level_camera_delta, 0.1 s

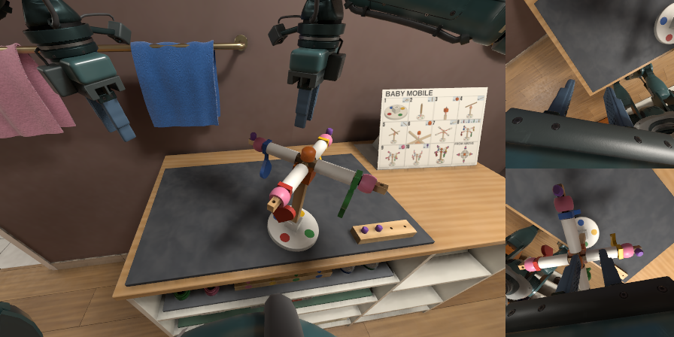R 103 162 365, 0 100 1, 52 0 85, 30. L -244 163 319, 5 100 8, 80 1 -60, 48. Base. Head 7 39. Camera 1323, 0 63 78, 100 0 0

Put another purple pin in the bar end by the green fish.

R557512482499495500500 L500500500500500500500 B500500500 E499500
